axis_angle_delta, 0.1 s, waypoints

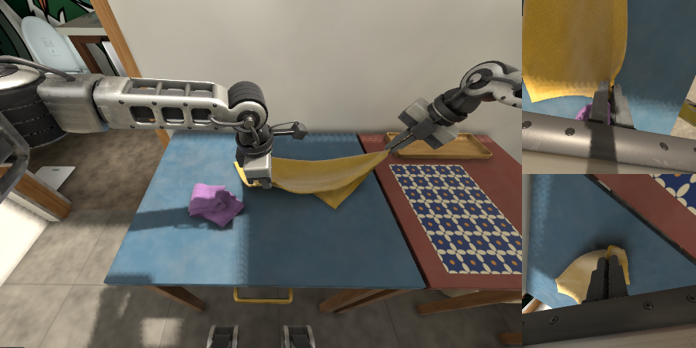R 519 -356 260, 18 31 -93, -66 -67 -35, 3. L 410 -13 249, 6 -18 -98, -100 4 -7, 5. Base. Head 0 50. Camera 117 0 625, 64 0 -77, 0 -100 0

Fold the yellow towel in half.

right position: -5.3 -0.4 4.7; rotation: 0.23 0.43 -0.87 16.8; gripper: 0.1
left position: -1.9 0.9 5.2; rotation: -0.91 0.14 0.39 4.7; gripper: 0.7
base: 0.1 0.0 0.0
head: -0.1 0.0
